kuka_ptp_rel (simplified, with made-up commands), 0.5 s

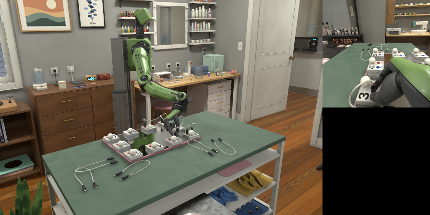R joints 13 56 51 -79 140, 325 -785 890, 22 -55 -81, -86 -49 9, 1, tips 14 35 125, 16 58 126, 7 45 63, -10 43 55. Torso joints 726. Base. Camera 351 -2027 1415, -7 95 -29, 100 7 -2

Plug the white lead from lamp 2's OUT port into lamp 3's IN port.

PTP_REL {A1 -0.06, A2 0.05, A3 0.12, A4 -0.08, A5 0.04}
GRIP(9.5)
SET_thumb({thumb_x 0.8, thumb_y -5.8, thumb_z 0.3})
SET_index({index_x -1.1, index_y 6.6, index_z 0.2})
SET_middle({middle_x 0.1, middle_y -0.9, middle_z 6.3})
SET_ring({ring_x 0.0, ring_y -1.0, ring_z 5.1})
